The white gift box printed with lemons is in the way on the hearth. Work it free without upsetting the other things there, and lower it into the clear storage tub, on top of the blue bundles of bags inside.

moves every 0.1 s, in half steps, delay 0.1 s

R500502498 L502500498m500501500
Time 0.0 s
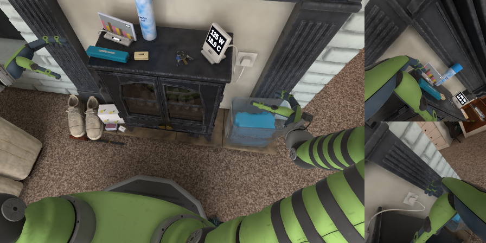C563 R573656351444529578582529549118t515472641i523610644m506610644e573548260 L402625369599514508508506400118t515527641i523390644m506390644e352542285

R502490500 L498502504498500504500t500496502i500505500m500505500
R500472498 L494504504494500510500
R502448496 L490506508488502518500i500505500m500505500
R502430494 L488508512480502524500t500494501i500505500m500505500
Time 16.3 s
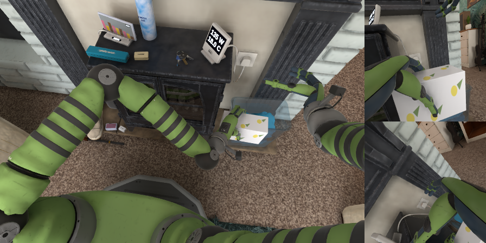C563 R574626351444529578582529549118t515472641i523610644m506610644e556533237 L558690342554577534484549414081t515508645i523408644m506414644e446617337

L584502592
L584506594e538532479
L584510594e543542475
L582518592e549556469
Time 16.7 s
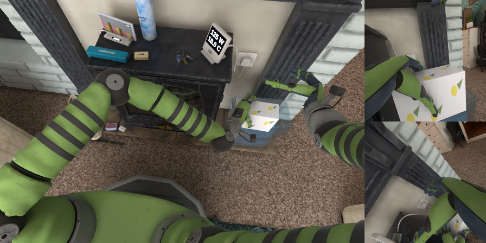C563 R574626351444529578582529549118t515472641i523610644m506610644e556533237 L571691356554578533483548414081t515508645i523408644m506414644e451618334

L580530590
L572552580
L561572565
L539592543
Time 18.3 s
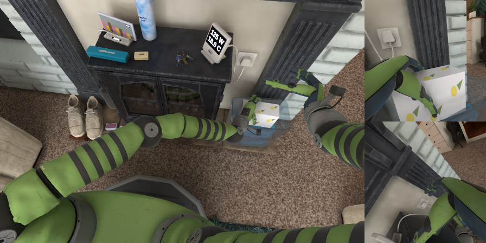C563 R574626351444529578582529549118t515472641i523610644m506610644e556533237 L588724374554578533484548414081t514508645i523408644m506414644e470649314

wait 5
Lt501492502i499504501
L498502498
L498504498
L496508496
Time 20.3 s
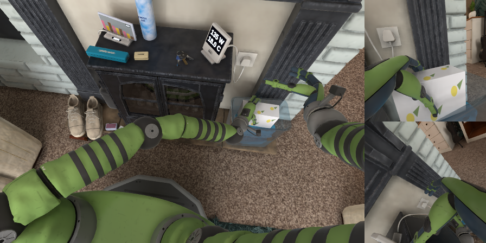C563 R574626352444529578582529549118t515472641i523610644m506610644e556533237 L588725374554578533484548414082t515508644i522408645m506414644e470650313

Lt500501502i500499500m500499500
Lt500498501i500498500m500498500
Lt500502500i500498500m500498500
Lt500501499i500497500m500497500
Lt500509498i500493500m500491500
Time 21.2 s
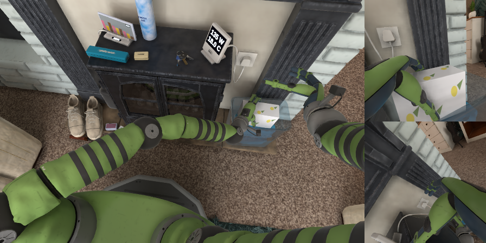C563 R574626351444529578582529549118t515472641i523610644m506610644e556533237 L588725374554578533484548414105t515520644i523399644m506400644e470650313

hold
Lt500499499i501500500
hold
hold
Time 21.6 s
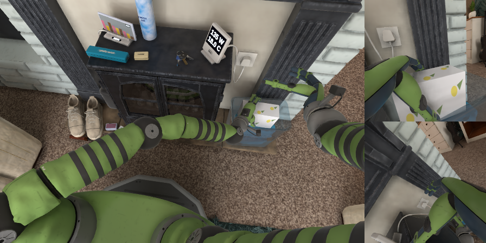C563 R574626351444529578582529549118t515472641i523610644m506610644e556533237 L588725374554578533484548414104t515518643i523400644m506400644e470650313

hold
L498494498
L498480498
L498460498
L498440498
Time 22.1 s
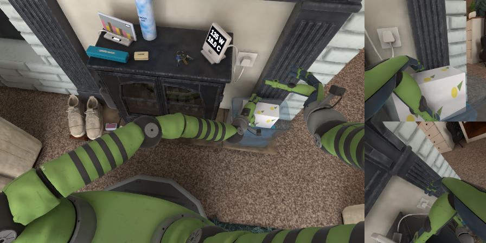C563 R574626351444529578582529549118t515472641i523610644m506610644e556533237 L588723374554577533484548414104t515518643i523400644m506400644e470649314

L498422494
L500408484
L505404466
L511412440
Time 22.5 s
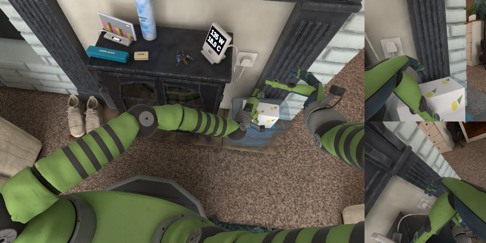C563 R574626351444529578582529549118t515472641i523610644m506610644e556533237 L588711373554577534484548414104t515518643i523400644m506400644e468641319

L516424416e500456506
L520438400e508462494
L520446398e514470488
L520454402
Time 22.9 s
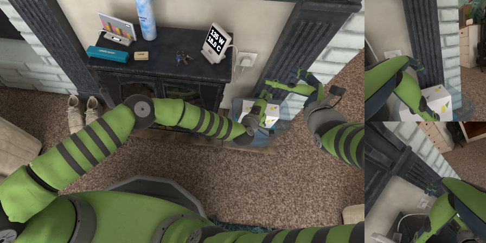C563 R574626351444529578582529549118t515472641i523610644m506610644e556533237 L590699361554577533484548414104t515518643i523400644m506400644e467631321

L518460414
L514468426
L511474442
L507484462
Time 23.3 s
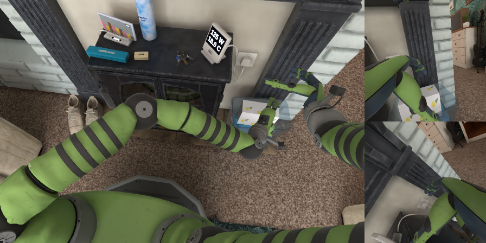C563 R574626351444529578582529549118t515472641i523610644m506610644e556533237 L593692346554577533484548414104t515518643i523400644m506400644e471624318

hold
hold
hold
hold
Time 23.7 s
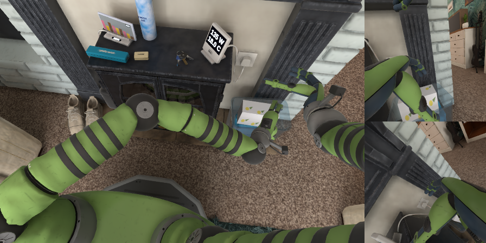C563 R574626351444529578582529549118t515472641i523610644m506610644e556533237 L593691344554578533484548414104t515518643i523400644m506400644e472624317

hold
hold
hold
hold
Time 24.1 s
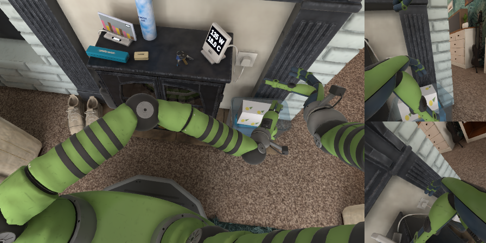C563 R574626351444529578582529549118t515472641i523610644m506610644e556533237 L594691344554578533484548414104t515518643i523400644m506400644e472624317

hold
hold
hold
hold
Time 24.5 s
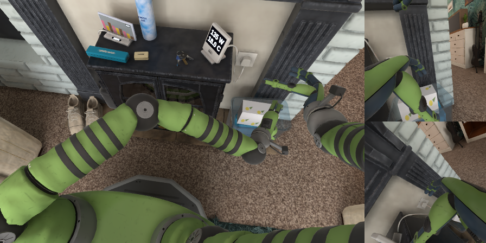C563 R574626351444529578582529549118t515472641i523610644m506610644e556533237 L594691344554578533484548414104t515518643i523400644m506400644e472624317

done
